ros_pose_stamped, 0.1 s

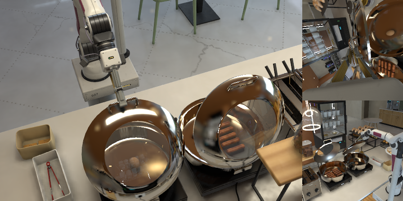R 642 -12 480, 78 -1 -62, -62 0 -78, 9. Camera 1410 -172 1390, -62 21 -76, 35 94 -2
pose: {position: {x: 0.6416, y: -0.0125, z: 0.4802}, orientation: {x: -0.634, y: 0.640, z: -0.310, w: 0.305}}
gripper: {position: 0.0088}

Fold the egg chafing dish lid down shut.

pose: {position: {x: 0.5898, y: -0.0136, z: 0.4326}, orientation: {x: -0.650, y: 0.648, z: -0.284, w: 0.278}}
gripper: {position: 0.0003}
